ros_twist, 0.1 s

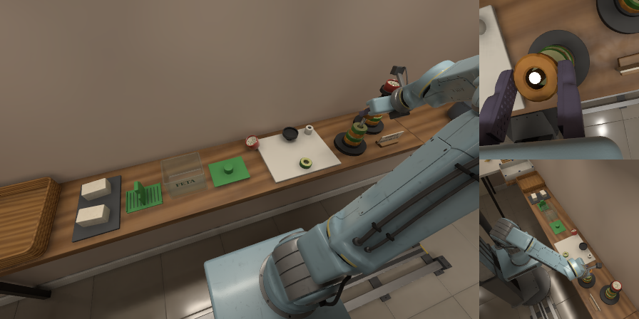R 382 -422 159, 57 -6 -82, -9 -100 1, 38. Base. Camera 12 160 574, 60 -20 -78, -32 -95 0

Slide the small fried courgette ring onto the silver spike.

twist: {linear: {x: 0.003, y: -0.007, z: -0.126}, angular: {x: 0.00, y: 0.00, z: 0.00}}
gripper: {position: 0.037}
cmd_vel: {linear: {x: 0.000, y: 0.000}, angular: {z: 0.00}}
